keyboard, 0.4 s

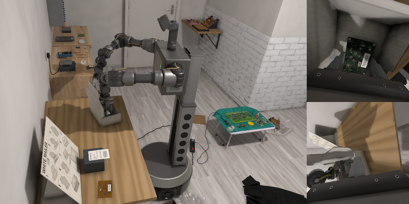R -386 992 1754, -18 63 -76, -28 70 65, 0. L -266 1110 1572, 0 100 0, 85 0 52, 74. Base. Camera 1139, 4 53 85, 100 -8 0

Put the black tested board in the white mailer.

L> z12
